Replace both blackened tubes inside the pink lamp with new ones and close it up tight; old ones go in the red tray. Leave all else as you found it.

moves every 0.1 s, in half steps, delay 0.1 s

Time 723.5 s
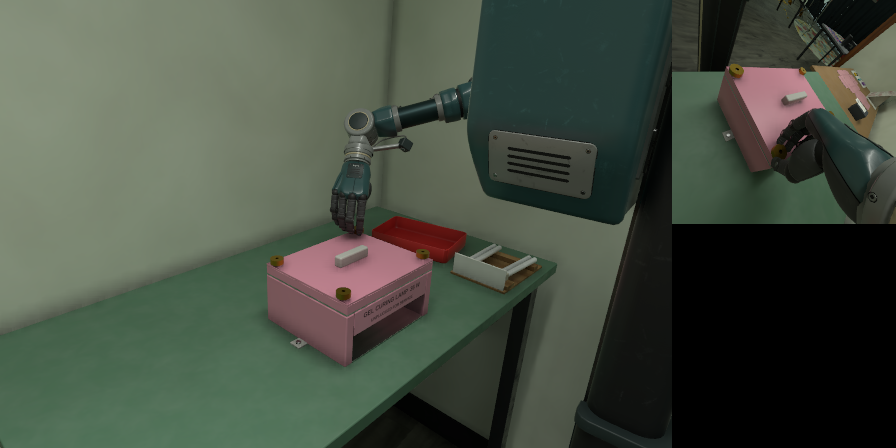C521 R515594494500600500480500402019t516528624i522563626m504560625r488556622l473558609e591521505

R542494508508532497500t500499500i500502500m500502500r500503500l500503500
R569498485506536498500t500497500i500501500m501499499r500504500l500504500
R545500467503528501500t499492500i500506500m501502497r500511500l500510500e562484495
R480506463501514497500t499493500m501505497r501508499l500511500e481496503
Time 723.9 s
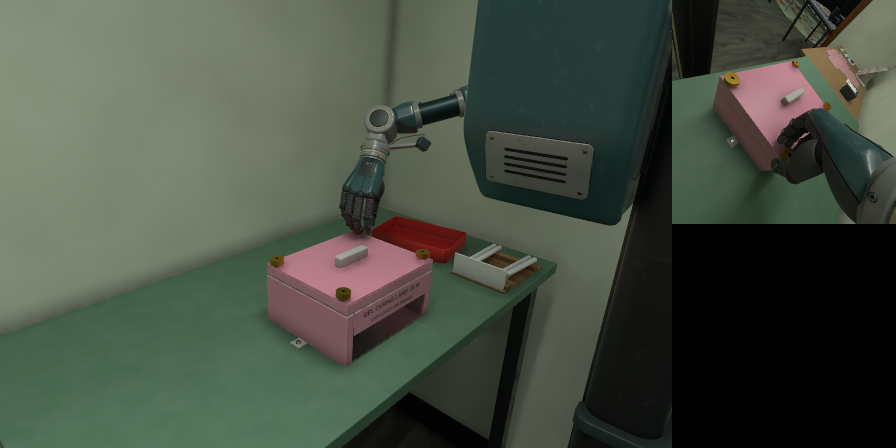C521 R523592491500600504458504409027t516525624i521568626m504566625r487565622l473564609e606517504

R428506498m500507499r501510499l500511500e432512507
R426500552m500503500r500506499e428514505
R477500559502508499500m500500501r500501500
R541498518503522501500m500500501
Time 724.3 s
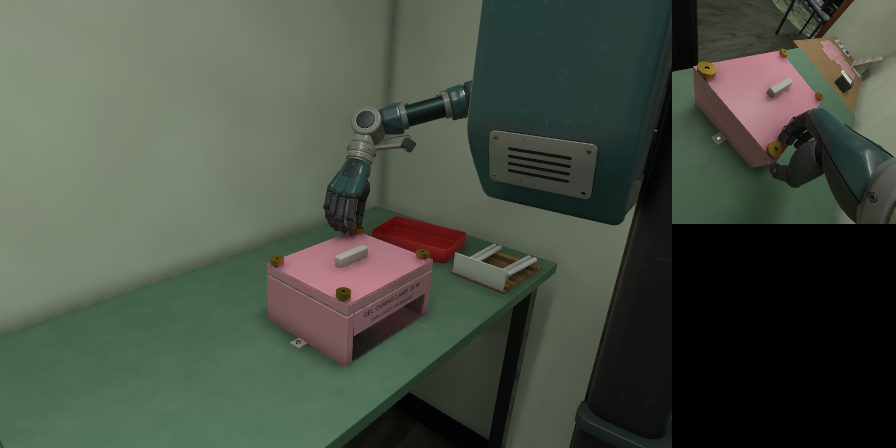C521 R511593498502600503455504411037t515520624i521572626m504573625r487574621l473575609e595519506

R576498470501532502500
R578498440500536500500t500501500i500496499
R530500444502528499500i500496499m501495499
R456502467e464502507
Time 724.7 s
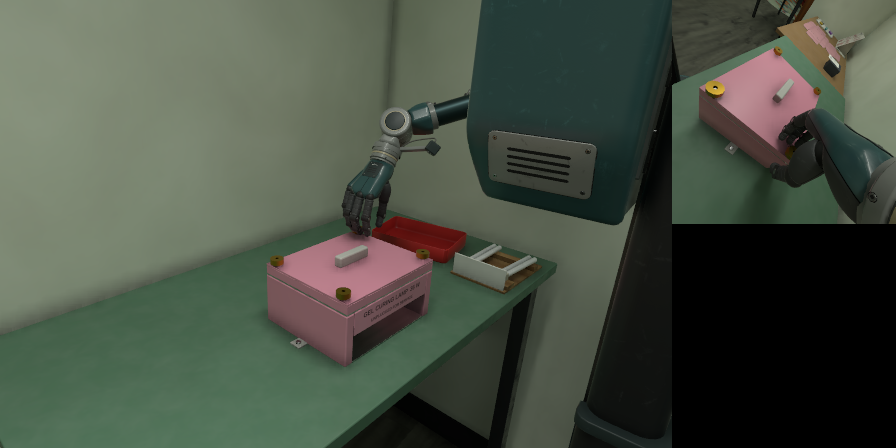C521 R524593490502600504435504424037t515521624i521572625m504574625r487574622l473575609e611516503

R420500513
R444500567499500498500i500501500
R499500563498508501500t499500500
R551498507501522502500
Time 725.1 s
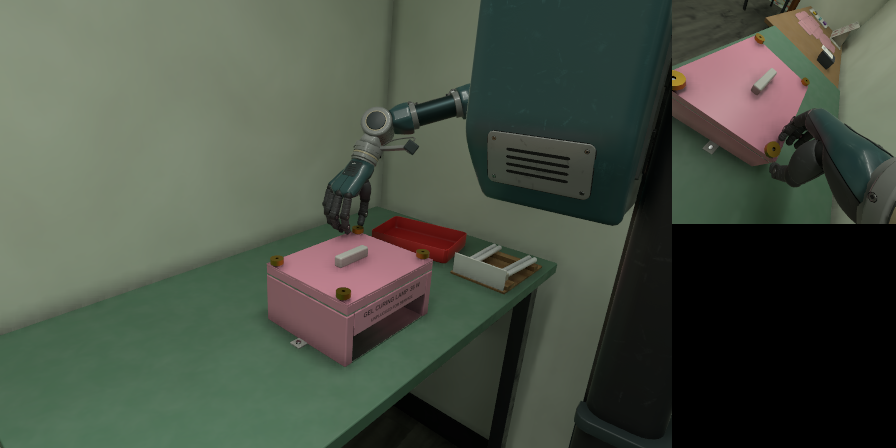C521 R512593499503600503433504426037t515521624i521573625m504573625r487573622l473575609e601518505

R567496453501532502500
R560500421499534498500i501494500
R514502435499526498500e519488497
R450502476i500499500m501496499
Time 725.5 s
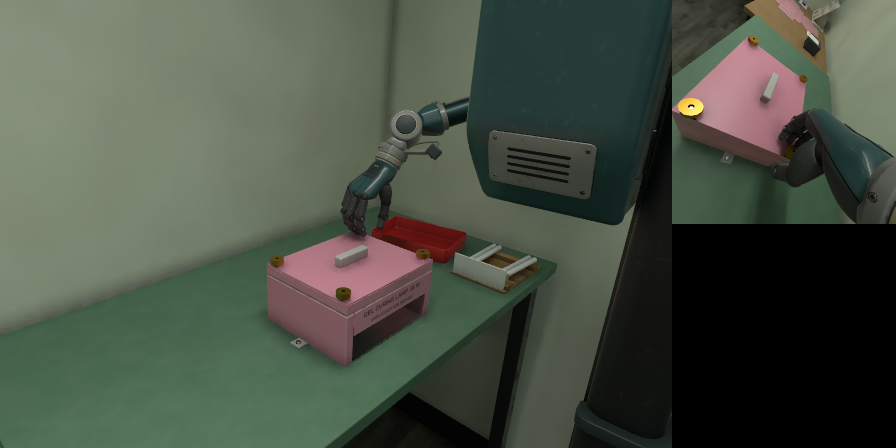C521 R522593487503600502418504443037t515521624i521573626m504573625r487575622l473575609e614515503

R427500532m500499500
R465500577
R517500561500510500500
R551498497502524499500
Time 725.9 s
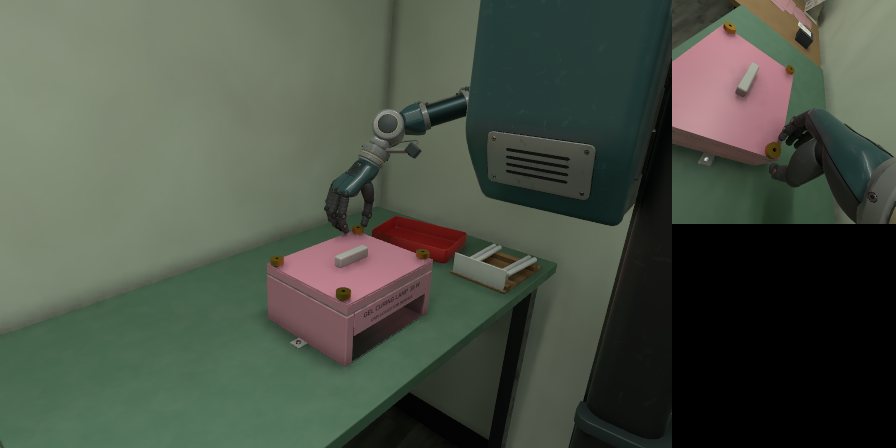C521 R513593498503600502417504445038t515520624i521573625m504573625r487573622l473575609e606517505

R552498438503532501500
R538500409500532500500
R500500432499524498500i500494499
R447500490499512498500i500499500m501496499
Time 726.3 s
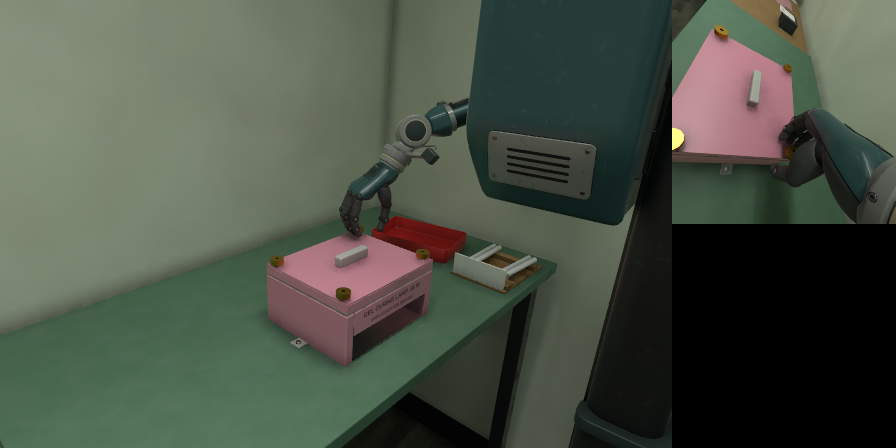C521 R520593486504600502406504466038t515520624i521573625m504573626r487575622l473575609e616514502

R439500546m500499500e447504514
R487502581
R534500557500506500500
R550498485500518500500
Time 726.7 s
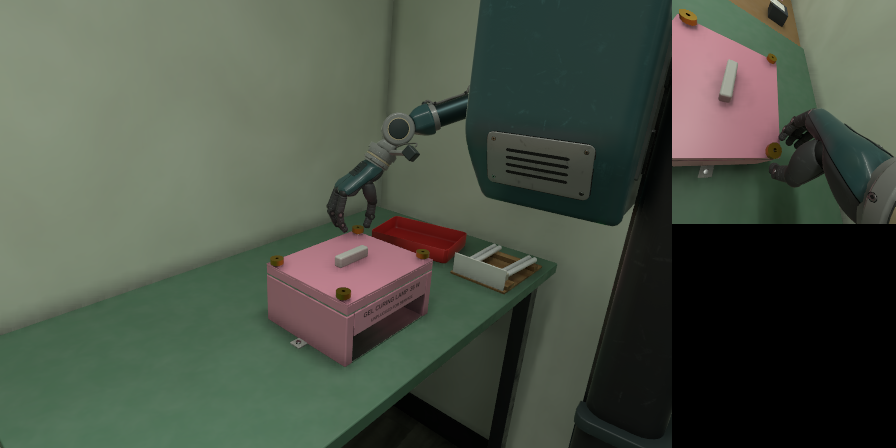C521 R516593499504600501405504469037t515520624i521573626m504572626r487573622l473575609e612514504

R538496428501520502500
R521500406i501493499m500501500
R492502435i500493499m502493498
R454502497i500499500
